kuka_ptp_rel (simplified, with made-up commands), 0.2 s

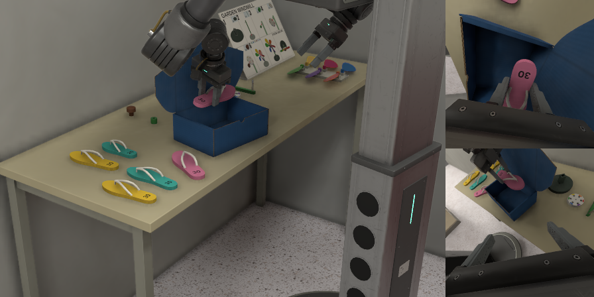R joints -14 36 -2 130 -67 -28 45, 329 -213 220, 37 59 -72, 85 -53 0, 110. L joints 35 18 -61 93 -68 -58 -137, 461 67 130, 29 -17 -94, 96 9 27, 43. Torso joints 944. Base. Camera -846 1301 802, 65 -64 -42, -70 -71 1

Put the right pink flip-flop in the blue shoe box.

R: PTP_REL {A1 -0.10, A2 -0.13, A3 -0.02, A4 -0.06, A5 0.09, A6 -0.11, A7 -0.24}
L: PTP_REL {A1 -1.53, A2 0.65, A3 -2.83, A4 -3.61, A5 10.95, A6 1.35, A7 -9.04}
L: GRIP(33.4)
SET_torso({t1 0.9})
